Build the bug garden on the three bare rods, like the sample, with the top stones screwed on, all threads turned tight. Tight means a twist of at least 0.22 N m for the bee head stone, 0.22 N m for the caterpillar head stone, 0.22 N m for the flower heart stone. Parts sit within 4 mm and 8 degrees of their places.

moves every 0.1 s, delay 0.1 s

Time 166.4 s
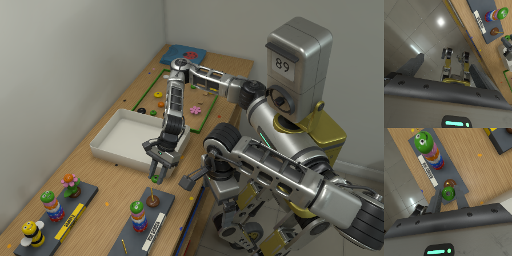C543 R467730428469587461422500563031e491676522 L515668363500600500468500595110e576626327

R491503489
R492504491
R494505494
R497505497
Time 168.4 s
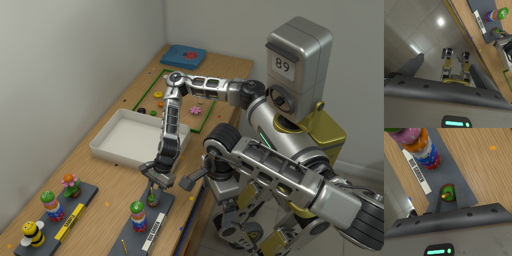C543 R463753424469587461422500563031e488687514 L515668363500600500468500595110e576626327

hold
R500500500500500500510
R500500500500500500509
hold
hold
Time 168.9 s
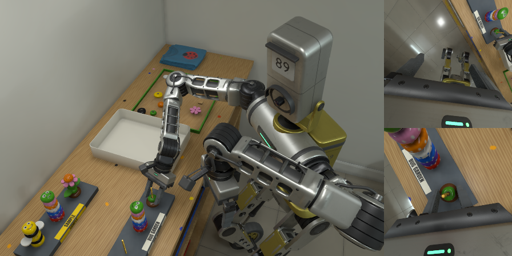C543 R463753424469587461422500563040e488687514 L515668363500600500468500595110e576626327

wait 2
R500492500
R500483500
R500469500
R500458501500501500500
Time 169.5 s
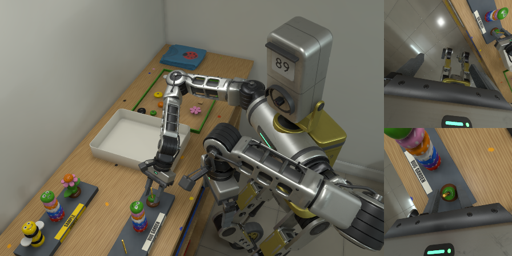C543 R463749424469587461422500563040e488685515 L515668363500600500468500595110e576626327

R495455510500503500500e504478511
R489462521500506500493e509480518 Le501499500
R482479534500509500500e514489525
R477496544500511500500e518499529
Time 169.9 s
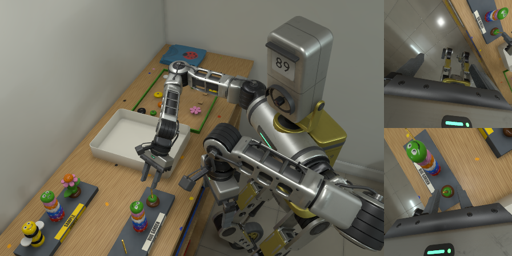C543 R461731428467587463425500566035e490677520 L515668363500600500468500595110e576626327

R476504550500513500500e521503530
R478506551500513500500e523503530
R480506552500512500500e524502527
R482505553500512500500
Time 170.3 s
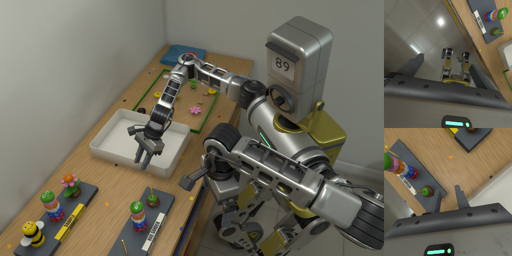C543 R451731449461587469439500579033e499677533 L515668363500600500468500595110e576626327

R484505553500512500500
R487506553501512500500
R489505554501512500500
R491505555500512500500
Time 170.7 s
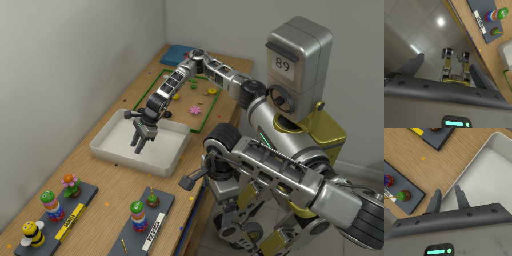C543 R444733472456587477454500589033e510678544 L515668363500600500468500595110e576626327

R493505555500512500500
R495505555500512500500
R498506555500511500500
R500505555501511501500
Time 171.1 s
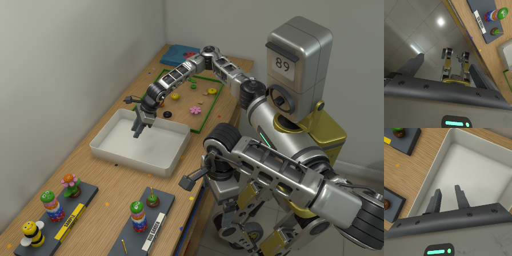C543 R441736497453587485471501596033e522679551 L515668363500600500468500595110e576626327

R502505555501511500500
R503504555500511500500
R506505554500511500500e524500507
R508505554500511500500e523502506 Le500501501
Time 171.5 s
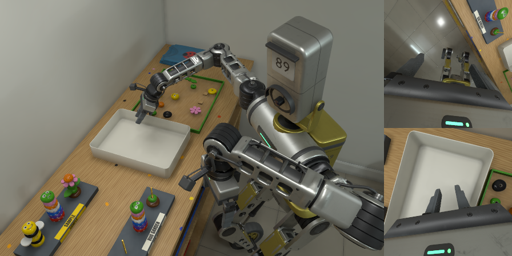C543 R441738521450587493487500599033e533678556 L515668363500600500468500595110e576626327

R510505554500511500500e522501504
R512504554500511500500e521499503
R514505553501510500500e520500503
R516505553501510500500e519500503
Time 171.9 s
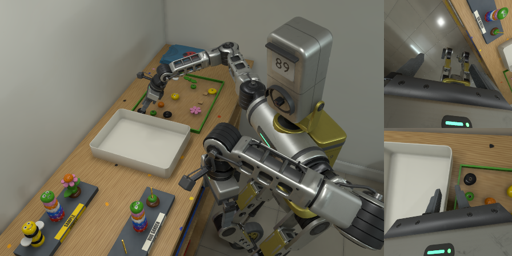C543 R446740545450587502504500600033e542678558 L515668363500600500468500595110e576626328

R518505552500511500500e518500503
R520505551500511500500e517500502
R522504550500510500500e516500502
R523504550500510500500e515501501
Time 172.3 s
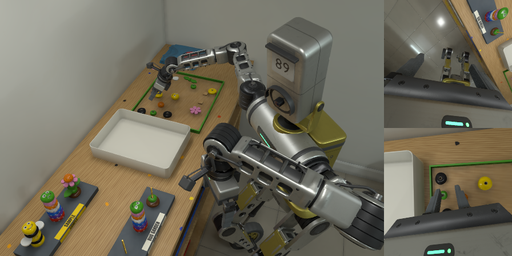C543 R453742568451587510520500598033e551678559 L515668363500600500468500595110e576626328

R525505549500510500500e514502500 Le500500500
R527505548501510500500e514503499
R528504547501510500500
R530505546500511500500
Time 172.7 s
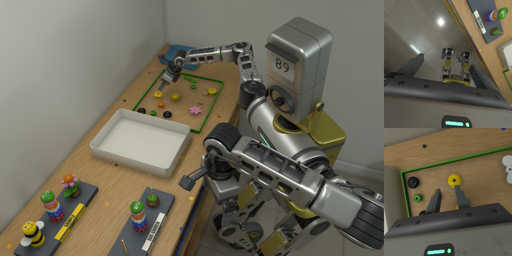C543 R464744590453587517534500594033e557679559 L515668363500600500468500595110e576626328

R533505545500511500500
R535505543500510500500e509505500
R536505541500510500500e511507498
R536505540500510500500e507507499
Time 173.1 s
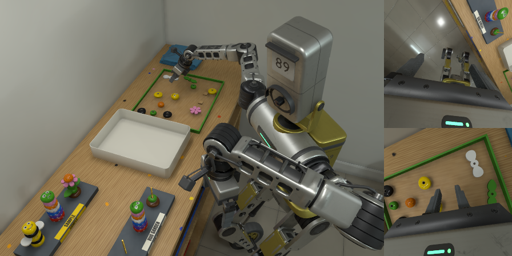C543 R479746610456587524549500587033e561680559 L515668363500600500468500595110e576626327

R537506540501510500500e504507500
R535507539501510499500e501509498
R526512529500507499500e494510499
R515517517500504500500
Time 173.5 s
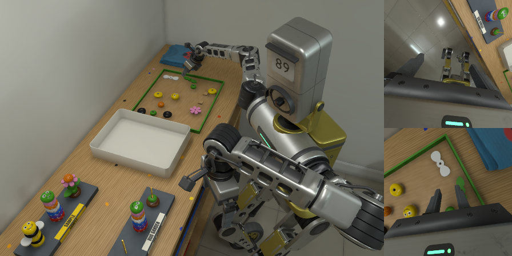C543 R495749627461587531562500579033e563684558 L515668363500600500468500595110e576626328

R507515507
R502509502
R500504500
hold
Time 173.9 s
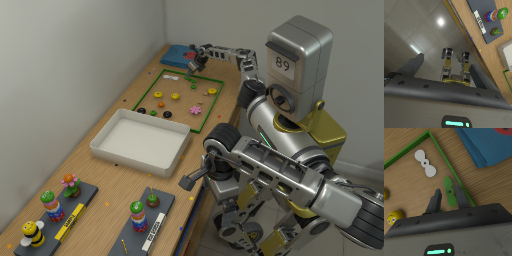C543 R499755632462587532564500577033e561687558 L515668363500600500468500595110e576626327

hold
R500500500
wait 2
R499501501500499500500
R498503502500498500500
R498507502500498500500
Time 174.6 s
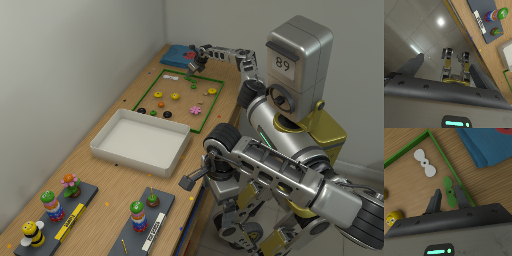C543 R499755632462587532564500577033e560688558 L515668363500600500468500595110e576626327

R499510501500498500500
R500512501
R500512501
R500509500
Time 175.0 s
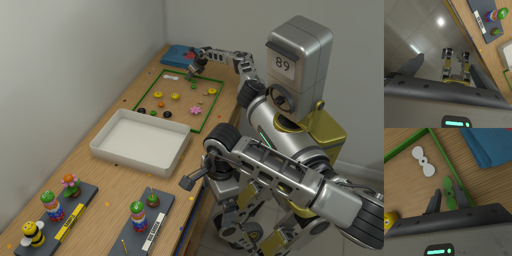C543 R498760632461587531562500579033e558691558 L515668363500600500468500595110e576626327

R500506500
hold
hold
hold
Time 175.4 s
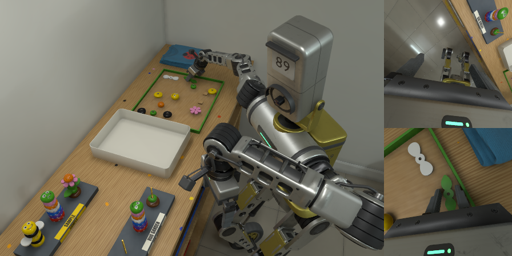C543 R498762633461587531562500579033e556693557 L515668363500600500468500595110e576626327

R500500499500500500492
hold
R500500500500500500492
R500500501500500500492
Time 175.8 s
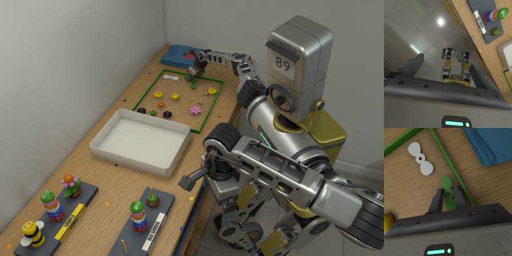C543 R498762632461587531562500579024e557692557 L515668363500600500468500595110e576626327

R500500500
R500500500500500500492
hold
hold
hold
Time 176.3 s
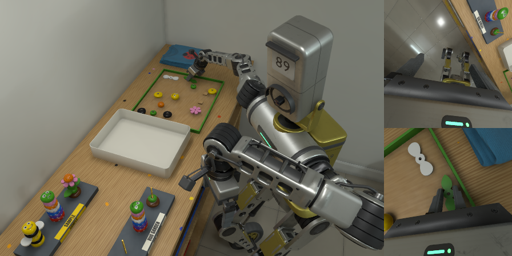C543 R498762633461587531562500579024e556693557 L515668363500600500468500595110e576626327

R500492500
R498484498500499500500
R490480487500496500500
R479479476500493500500
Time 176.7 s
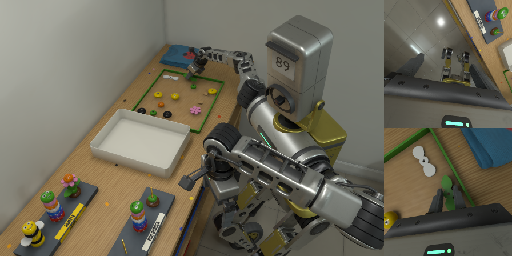C543 R497758632460587530561500579024e558690558 L515668363500600500468500595110e576626327

R471483465500490500500e511488501
R467489458500488500500
R467493456500488500500
R468494455499488500500
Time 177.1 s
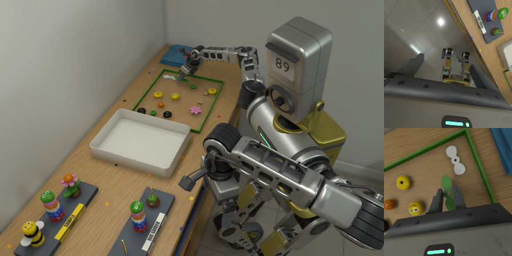C543 R485751616456587524548499588024e562684558 L515668363500600500468500595110e576626327

R468493454499488500500e497495500
R470493453500488500500e495497501
R471493452500487501500e494497501
R474494451499487500500e492497501
